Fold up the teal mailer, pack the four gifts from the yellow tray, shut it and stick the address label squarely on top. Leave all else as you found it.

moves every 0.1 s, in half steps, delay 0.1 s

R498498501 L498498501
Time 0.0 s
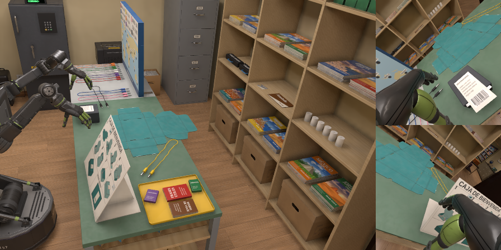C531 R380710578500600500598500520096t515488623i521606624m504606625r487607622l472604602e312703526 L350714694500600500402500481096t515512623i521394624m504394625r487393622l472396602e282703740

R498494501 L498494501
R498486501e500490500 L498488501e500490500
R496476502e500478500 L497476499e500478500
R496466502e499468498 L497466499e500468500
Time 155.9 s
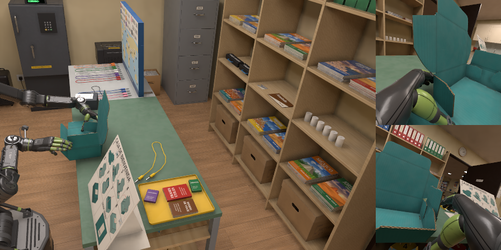C531 R361741569564570531576436489096t515488623i521606624m504606625r488607622l472604602e332731483 L379754640509557418406531511096t519513623i521395624m504394625r488393621l472397603e281726666

Ri501499500 Lt476502495i500499500
Ri501498500
Ri501498500
Ri501496501
Ri500496501 Li501502501
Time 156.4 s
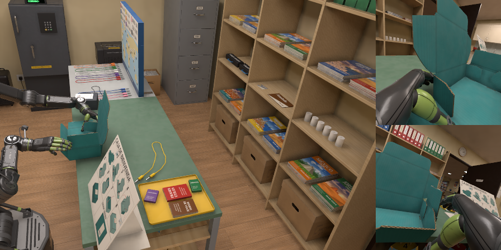C531 R360741568564570531576436489096t515488623i521605624m504606625r488607622l472604602e331731483 L379754640509557418406531512096t519513623i521393624m504394625r488393621l472397603e281726666

Ri500495502 Lt477502495
Ri500495502
Ri500494502 L493520499505502488500
Ri500494501 L490516498507500479500t478502496
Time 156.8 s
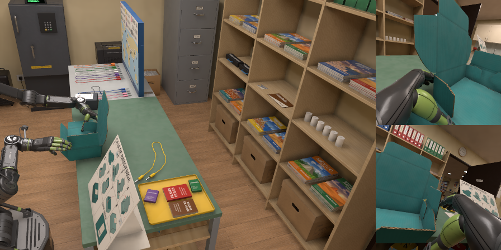C531 R360741568564570531576436489096t515488623i521601625m504606625r488607622l472604602e331731483 L379754640509557418406531511096t519513623i521394624m504394625r488393621l472397603e281726666

R502498504 L488514499509500473500t479502496
R503498505500500500500i500497501 L487514497509500473500
R511498508i500497501 L489516496507500479500t477502496
R523496515499496503500i500497501 L493518495505502484500t477503496
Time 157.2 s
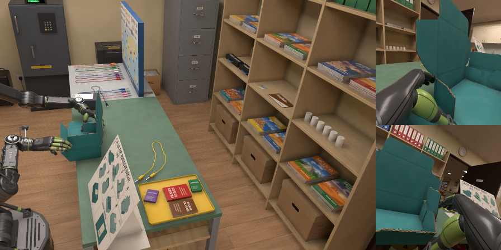C531 R361741569564570531576436489096t515488623i521596626m504606625r488607622l472604602e332731483 L378752641516559421410542513096t522512623i521395625m504394625r488393621l472397603e278728666

R535496521497494504500i501500500e521482505
R538496522497494504500i501502499e523480506
R538494522497494504500i501503499 Lt475504495i501499500
R536494522497492504500i501503499 Lt475504495
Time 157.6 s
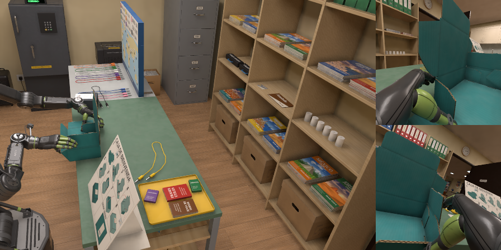C531 R367740573562572533577437492096t515487623i520595627m504606625r488607622l472604602e335728485 L378752641518559422412545514096t522511624i521396625m504394625r488393621l472397603e277728666

R528496520499494503500 Li501498500
R514498511t501502501 Lt476505495
Rt501503501 Li501498499
Lt477505495
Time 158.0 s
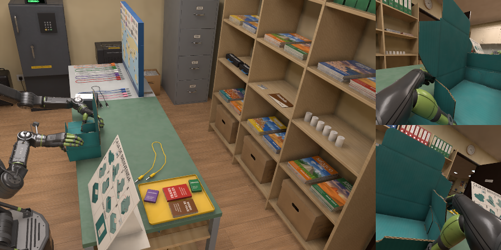C531 R372740576559573534579439495096t514486622i520598626m504606625r488607622l472604602e337726485 L378752640518559421412545514096t522511624i521395625m504394625r488393621l472397603e277729666

Rt502504501i501499500 Lt476505495i500498500
R503498505496494500500i501498501
R503498510485482501500t503504502i501497501 Lt475506494
R504498513479472502500 Li500501500
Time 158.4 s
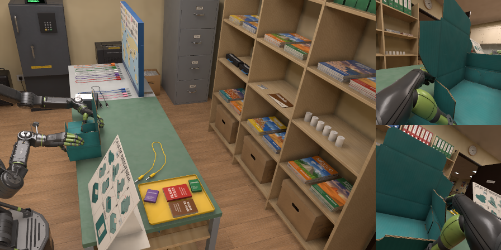C531 R372740577558574534579439499096t514487622i520598626m504606625r488607622l472604602e338726485 L378752640518559421412546514096t521512623i521393624m504394625r488393621l472397603e277729666

R505500515478470504500t502504501i501497501 L496524497502500495500t475505494
R505502520477470507500e522458487 Lt475505494
R504506522476472510500i502499500e525458496 Li501498499
R504508521476476514500t499503501 Lt477505495i501497499
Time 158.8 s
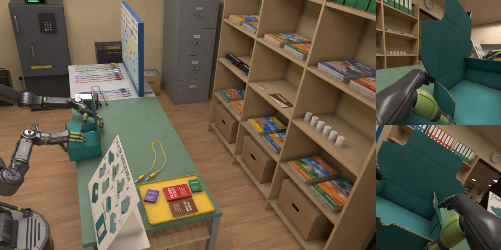C531 R373740580548582532578444526096t517488623i520596627m504606625r488607622l472604602e341718481 L378751640518559421412545513096t520513623i520396625m504394625r488393621l472397603e277729666

R504510516475484517500 Lt478505495
R504510516477490516500t499503500i502498501 Li501496499
R505512515477492516500t499503500 Lt476505495
R506514513479492520500t500503500
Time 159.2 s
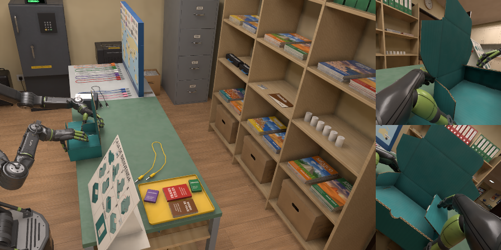C531 R373742582535591522580459543096t515489623i521595627m504606625r488607622l472604602e346712484 L378752641518559421412545514096t521512623i521394624m504394625r488393621l472397603e277728666

R507514510482494522500i501501500
R506514508485494523500i501503499 L496524496t475505494
R506514508487494522500 Lt474505494
R505510506489494519500i500503499
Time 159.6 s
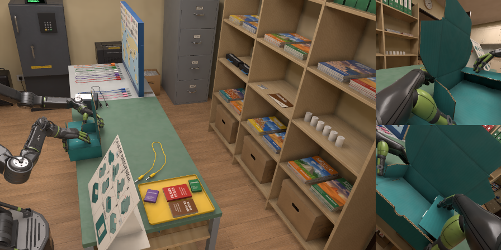C531 R374745584521597513583475550096t515490623i522596627m504606625r488607622l472604602e350709488 L378752640518559421412546514096t521512623i521393624m504394625r488393621l472397603e277728666

Ri499505499 Lt474505494i500501500
Ri499507498 Lt475505494
Ri499506498 Li500501500
Rm501498501r500499500
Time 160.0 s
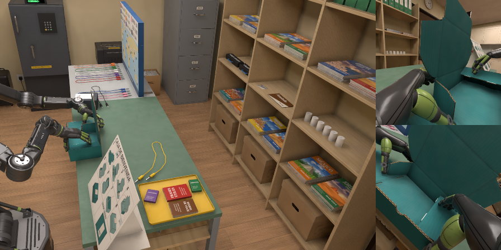C531 R374746584514599509583484554096t515490623i521603625m504607625r488608622l472604602e351707490 L378751640518559421412545514096t521512623i521394624m504394625r488393621l472397603e277728666

Li500501500
Rt501502500i500501500 Lt476506494i500501500
Rr500499500 Li500502500
Li500503501
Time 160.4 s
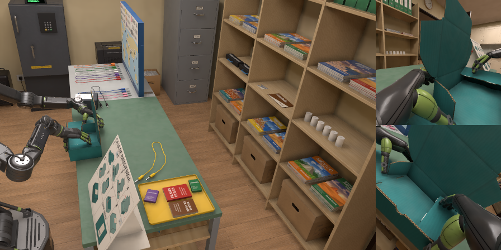C531 R374746584514599509583484554096t515490623i521606624m504607625r488607621l472604602e351707490 L378751640518559421412545514096t520512623i521395624m504394625r488393621l472397603e277728666

Li500504501
Rm500497500 Lt476506494i500505502
Li499505502
Rr500498500 Lt477506494i499505502
Li500505501
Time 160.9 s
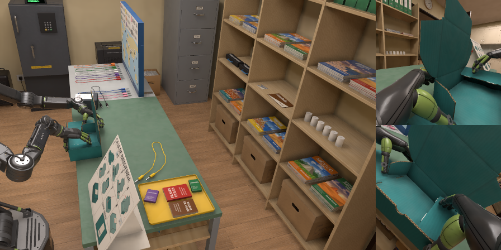C531 R374746584514599509583484554096t516491622i521606624m505607625r488607621l472604602e351707490 L378752640518559421412545514096t521513623i521400626m504394625r488393621l472397603e277728666

hold
Rm499498501r499499501 Lt478506495
Li500503501
Rt500501501 Li500502501
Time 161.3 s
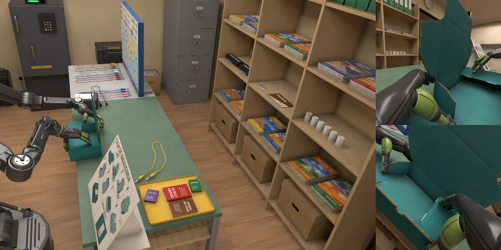C531 R374746584514599509583484554096t516491622i521606624m504606625r487607621l472604602e351707490 L378752640518559421412545514096t521512623i521405627m504394625r488393621l472397603e277729666

hold
Lt476506494i501499499
Rr500499501 Lt475506494i501498499
Li501497499
Lt474506494i500499501
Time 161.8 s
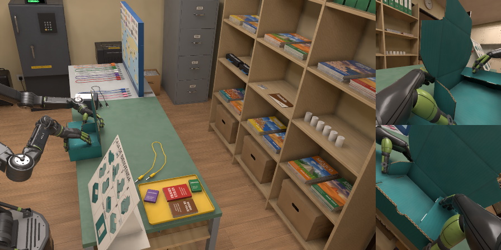C531 R374746584514599509583484554096t516490623i521606624m504606626r487607622l472604602e351707490 L378752640518559421412546514096t521512623i521405626m504394625r488393621l472397603e277728666

Rt499502500m500498500 Lt475506494i500501501
Rt499503500 Li500501500
Rt499502500r500498500 Li501500500
R501502497498496501500 Lt474505494i501498499
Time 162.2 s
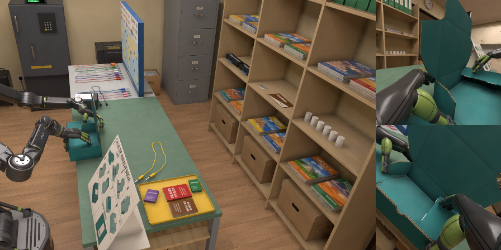C531 R374746584514599509583484554096t516491623i521606624m504606625r487607622l472604602e351707490 L378752640518559421412545514096t521513623i520403627m504394625r488393621l472397603e277728666

R504502491498482501500 Li501498499
R505502484499470503500m500499500e494476456 Lt473505493i500498499
R506502481501464502500r500499500e492470453 Lt472505493i500501501
R508502480501462502500 Li500502501
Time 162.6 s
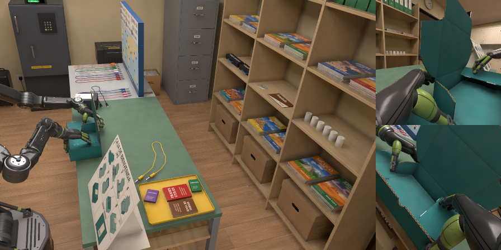C531 R374746583513599510576484563096t516490623i521606624m504606625r487606622l472604602e350705485 L378751640518559421412545514096t520512623i521401626m504394625r488393621l472397603e277729666

R509504482499462503500m500499500 Li500502501
R513504485498462501500 Lt474505493i500501500
R514506488500462500500t497502500
R513506491501462502500t499499500 Li501499499
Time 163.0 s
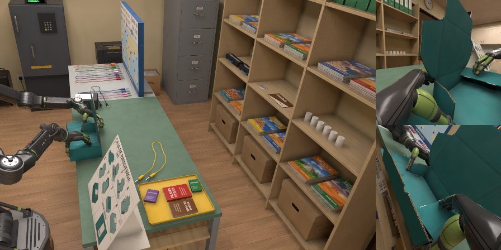C531 R376747579509599513552484584096t515491623i521606624m504606625r487606621l472604602e348699477 L378751640518559421412545513096t520513623i521401626m504394625r488393621l472397603e277729666

R515506490501464502500t500497500r501500500 Lt476506494
R515506490501464502500t501496500m500499501 Lt477506494i501499500
R516508492500464500500
R514506493500468500500 Lt475506494i500501500
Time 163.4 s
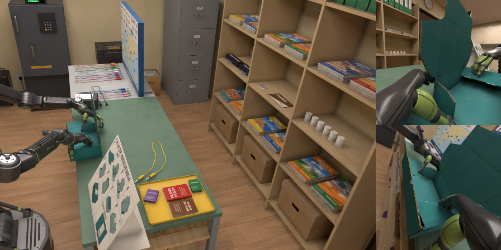C531 R379748577505599516531483594096t515489623i521606624m504607625r488606621l472604602e348695475 L378751640518559421412545514096t520513623i521400625m504394625r488393621l472397603e277729666

R507504496500480500500r499500500 Li500502500
Li499502500
Lt476506494
Rr499500501 Lt476505494i499501500
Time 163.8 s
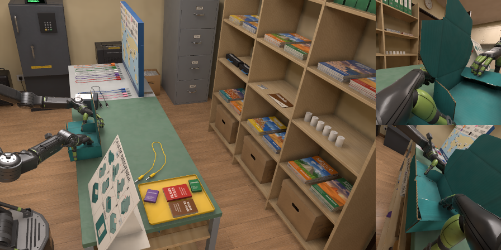C531 R381748576504598518516482597096t515488623i521606624m504607625r488607621l472604602e349695475 L378751640518559421412545514096t521513623i521401626m504394625r488393621l472397603e277729666

Lt475505494i500502501
Rm500498500 Lt473505493i500502501
Li500502501
Rm500497500 Lt474505494
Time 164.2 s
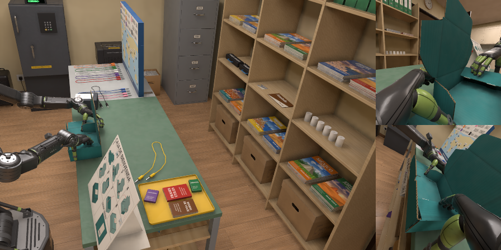C531 R381748576504598518516482597096t515488623i521606624m504607625r487607622l472604602e349695475 L378751640518559421412545514096t520513623i520402626m504394625r488393621l472397603e277729666

Lt476505494i501502500
Lt476505494
Rm501497501r500499500 Lt475505494
Li501499500
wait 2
Li500501500
hold
Rr500499500
hold
Li499500500
Lt475506494
hold
Li500501500
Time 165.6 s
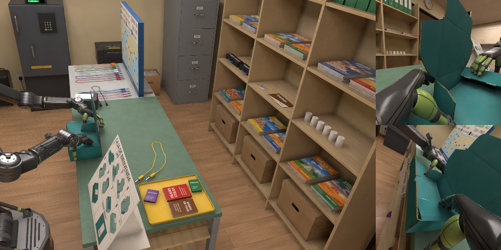C531 R381748576504598518516482597096t515488623i521606624m504606625r487607621l472604602e349695475 L378751640518559421412545514096t521513623i520404626m504394625r488393621l472397603e277729666

hold
R500502500
Lt475505494
R501502502498496501500t500514502i500488502m500499501l500494503 Lt474505494
R505504502498484501500t500518501i500484501m500499500l500491505 Lt473505494i501501501
R509506504501472502500t500516501i500486501e511504521 Lt472505493
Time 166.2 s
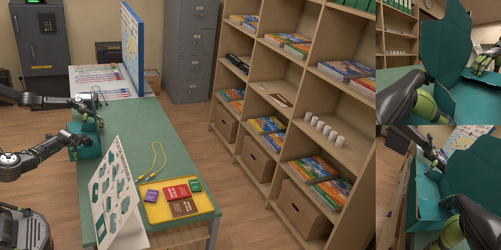C531 R381748576503598518514482597094t515494624i521600625m504606625r488607622l472601604e349695475 L378751640518559421412545514096t520513623i520405626m504394625r488393621l472397603e277729666

R510506506501466502500t500512500i500502500l501494503e511510526
R511506504500464500500t500514500m500501500l501492503 Li501503501
R509506504500464500500t500515500l501490502 Lt471504493i501501500
R510504506502466499500t500516500l500488501 Lt471503493
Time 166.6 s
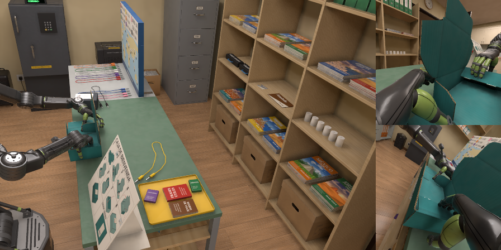C531 R383749577498598519490481598075t515513624i521601625m504606625r487606622l473590609e351697480 L378751640518559421412545513096t520513623i521404627m504394625r488393621l472397603e277729666

R511504508502466499500t500504500i500497501m500499500l499498500 Li501499499
R510506506500468500500t500504499i500494501m500497500r500499500l499513495 Li501500500
R504504504498480501500 Li500501500
R500502504498490501500t500504499i500493501m500496500l500509497 Lt473503494i500501501
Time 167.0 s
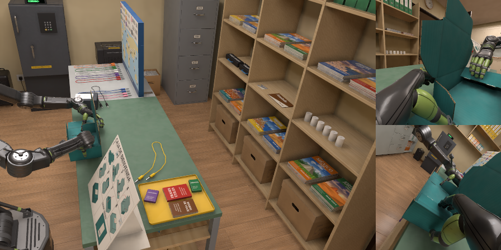C531 R385750578493598520468479592064t515523624i520600625m504605625r487606622l472592608e353700489 L378751640518559421412545513096t519513623i521404626m504394625r488393621l472397603e277729666

R497502504i501494501r500499500 Lt473504494
R495502503 Lt474504494
R495502503497500499500t500502500i501495501l500499501 Lt473503494i500500499
R495502503496500497500m500499500r500499500 Li500499499
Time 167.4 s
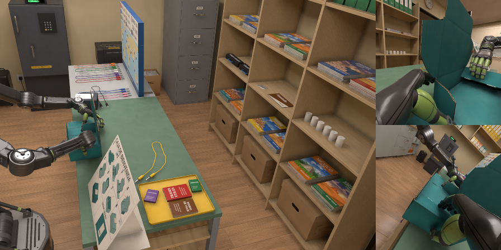C531 R385750579493598519466479592058t516526623i520597626m504602625r488604622l472597606e354701491 L378752640518559421412545513096t520513623i521403627m504394625r488393621l472397603e277728666

R495502503496500497500i501496500 Lt471503494i500497499
R496504502495500498500t500501500i501496500l500501500 Lt471503493i500499500
R496508502492500497500m500499500l500499500
R496512502489500496500t500502500i501496501r500499500
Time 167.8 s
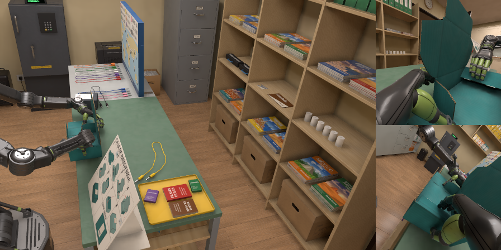C531 R384751579494598517466482592056t515527623i520595625m504601625r488604622l472596607e354700491 L378751640518559421412545514096t520512623i521401626m504394625r488393621l472397603e277728666

R497512504488500495500l500499501 Lt471503493
R497512504488498495500 Lt472504493
R497512504487498496500m500499500 Lt473504493
R497512504487500497500r500499500 Lt474504494
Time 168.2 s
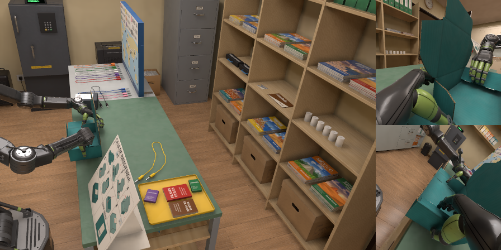C531 R383753579497600509465491593054t515528624i521593626m504600625r488603622l473593608e355699492 L378751640518559421412545513096t519513623i521402626m504394625r488393621l472397603e277729666

R497512504489502496500e507488510
R497512504488500495500 Lt475504494i500501500
R499510503488500495500r500499500 Lt474504494
R498510501489500496500t500502499 Lt473504494
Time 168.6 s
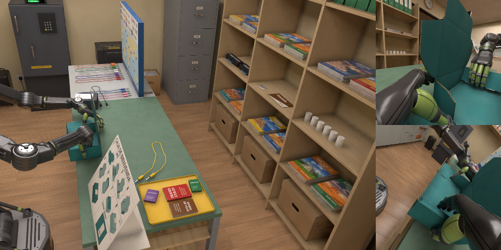C531 R383756579500600500465500594054t515527624i521593626m504599625r488602622l473594607e356697495 L378751640518559421412545514096t520512623i521403626m504394625r488393621l472397603e277729666

R501506497488500495500t501504499i499497500m500499500 Lt474504494i500501501
R504502494487500496500t501505499i499496500r500499500
R503502492487500496500i499495500 Li500501500
R503502492488500495500t500505499i500494500m500498500r500498500 Li501500500
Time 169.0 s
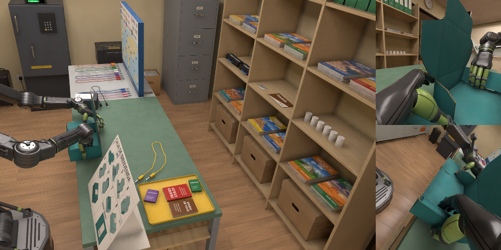C531 R383757578503600491465509593051t516531623i521593626m505599625r488601622l473594607e357695497 L378751640518559421412545514096t520513623i520401626m504394625r488393621l472397603e277729666

Rt500505499i500493501m499496501l500499500 Li501498499
Rt500506498i500492500r500498500 Lt474505494
Rt500506498i500491500m500493501r500498500 Li501498499
Rt501507498r500498500 Li501499500
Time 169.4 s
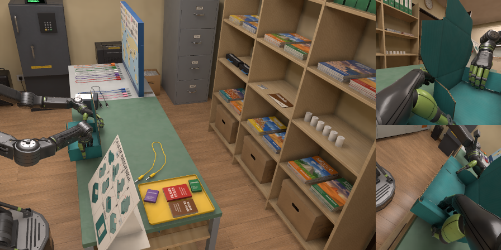C531 R383757578505599488465513593048t516533622i521592626m504601625r488599622l473593607e357694498 L378752640518559421412545514096t520512623i521401626m504394625r488393621l472397603e277729666

Rt501508498i500491501m500492501r500497500l500499501 Li501499500
R504504494496500500500t501510497i499490500m500491501 Lt473506493
R503506492493500499500t501511496i499489500r500497500 Li500501500
R503508492489500496500t501511496i499488500r500497500
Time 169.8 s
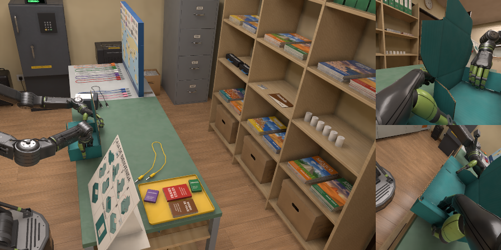C531 R384757577505599488465513593045t516535622i521591625m505599624r488596622l473592608e357694498 L378752640518559421412545514096t521512623i522399626m504394625r488393621l472397603e277729666

R503510492487502496500t501512496i500488500m500491501r500497500l500499500 Lt473506493i500502500
R503512492487502497500t500513496m500488501r500497500 Li500503501
R503514492490500498500t501514495m499486501r500496500l500497501 Li500503501
Rt501516494i500493499m499486501r500496500l499496501 Li500503501
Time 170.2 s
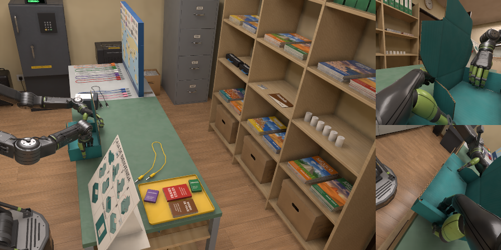C531 R384756577507598484466518592036t517538621i521582626m505597624r488592622l473591608e358693499 L378751640518559421412545513096t520512623i521402626m504394625r488393621l472397603e277729666

Rt501517493i500490499r500496500 Li500501500
R500512496t501517493i500486499m500496500r500496500 Lt474506493
Rt501517493i500484499m500497500r500496500l500499500 Li500499500
Rt501518492i500483499r500496500
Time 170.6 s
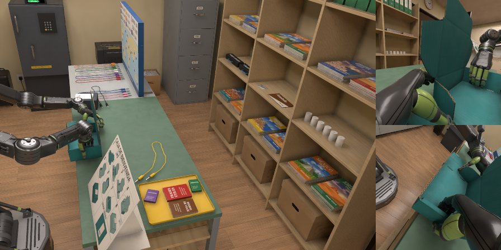C531 R384757576507598483466519592029t517541621i521584625m504586625r488587621l472587609e358693499 L378751640518559421412545513096t520513623i521403626m504394625r488393621l472397603e277729666

Rt501519492i500482499m500496500r500496500l500499500
Rt501520491r500496500
Ri500482498r500496500l500499500 Lt475506493i500501500
R499512498493500499500t501521490i499481498m500495499r500496500
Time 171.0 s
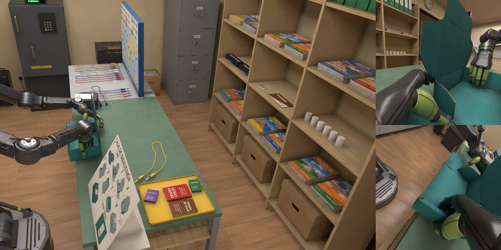C531 R384757576507598483466519592027t517542622i521584625m504585625r488583622l472586609e358693499 L378751640518559421412545513096t520513623i520401626m504394625r488393621l472397603e277729666

hold
Lt477507494
Rt502522490r500496500l500499500 Lt478507494i501499500
hold
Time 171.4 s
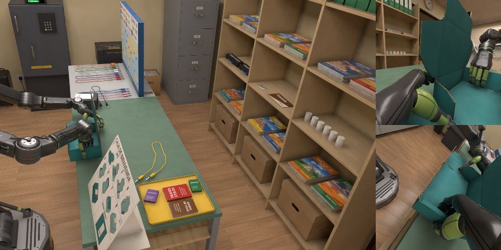C531 R384757576507598481466520592026t516542622i520582625m504583624r488581622l473585609e358692499 L378751640518559421412545513096t520512623i520402626m504394625r488393621l472397603e277729666

R499510498 Lt476507493
hold
Lt475507493
Rt502522490i500483498m500497500r500496499l500499500 Lt476507494
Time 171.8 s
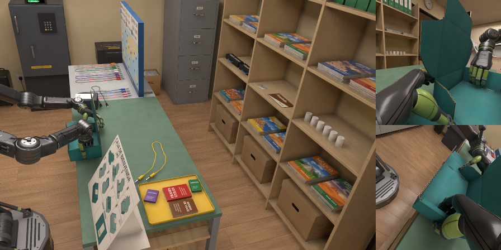C531 R384757576507598481466520592023t516543622i520581625m504582624r488580622l473584609e358692499 L378751640518559421412546514096t520513623i521401626m504394625r488393621l472397603e277729666

Lt478507494
Lt477507494
Lt476507493
R498510501t502522489i500483497m500497499r500497500
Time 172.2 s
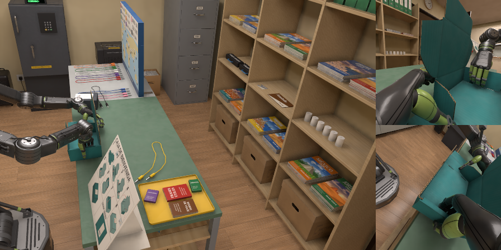C531 R385757575507598481466521592021t516544622i521579625m504580624r488578621l473583609e358692499 L378751640518559421412546514096t521513623i521401626m504394625r488393621l472397603e277729666

Lt475507493
Lt476507493
R496508502497498499500 Lt478507494
Rt501521490r500497500
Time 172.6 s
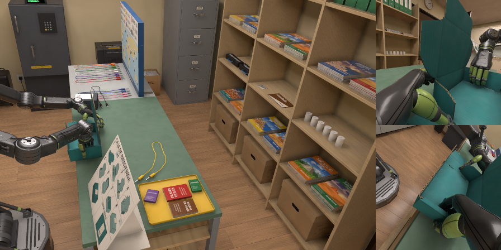C531 R385757575508598480466521592017t516545621i521577625m504579624r488577621l473583609e358692499 L378751640518559421412545514096t520513623i521401626m504394625r488393621l472397603e277729666

R497508504497500499500 Lt479508494
Rm500498500r500497500 Li499500500
hold
Lt477508493
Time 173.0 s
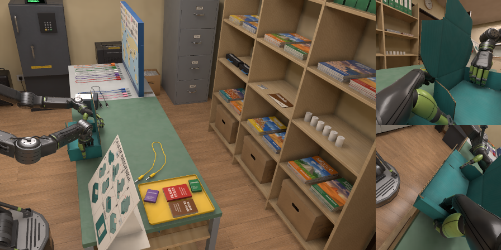C531 R385757575508598479466522591015t516547621i521576625m504577624r488576621l473583609e358692499 L378751640518559421412546514096t521513623i521401626m504394625r488393621l472397603e277729666

Li500500499
Li501499499
Li501499500
Rt501520490i500486497m500498500r500497499 Li501502501
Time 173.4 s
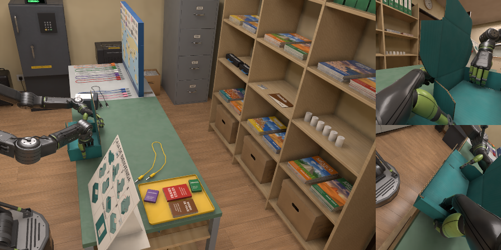C531 R385757575508598479466522591014t516547621i521575625m504577624r488575621l473583609e358692499 L378751640518559421412546514096t520513623i520400625m504394625r488393621l472397603e277729666

Lt479508494i500504502
R496506504 Li500502501
hold
Lt478507494i500500499
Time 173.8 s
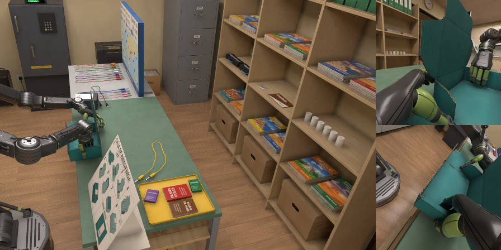C531 R385757575508597479466522591012t516548621i521574624m504576624r488574621l473583609e358692499 L378751640518559421412546514096t521514623i521401626m504394625r488393621l472397603e277729666

R496504506 Li500499499
Li501498499
Ri499487498r500497500 Lt477507494i501496498
Rm500499500 Li501494498
Li501493497
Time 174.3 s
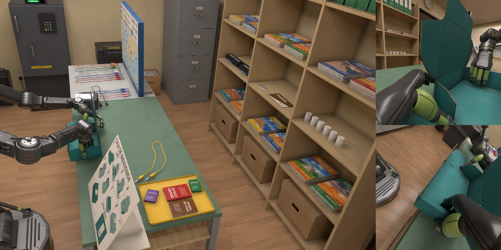C531 R385757575508597479466522591011t516548621i521573625m504575624r488573621l473583610e358692499 L378751640518559421412546514096t521514623i520401626m504394625r488393621l472397603e277729666

R496504506i500487497r500499500 Li502492497
Rt502520490m500499500 Li502492497
Rt502518492i500489498 Lt476507493
R495504507504498503500t501508497i500495499 Li501493497
R494502510509498504500t500499500i500501500m500501500r500501500
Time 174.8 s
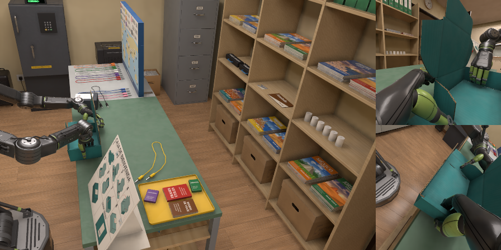C531 R385757574508597479466523591009t516549621i521572625m504574624r487573621l473583610e358692499 L378752640518559421412545514096t521513623i521397625m504394625r488393621l472397603e277729666

R495502512511500504500t500498500i500503500 Lt478508494
R495502512508500503500m500497500r500498500l500497500 Lt480508494i500494498
R496502509503500501500m500494500r500495500l500495500
R496502506497500499500m500492500l500493500 Lt477507494
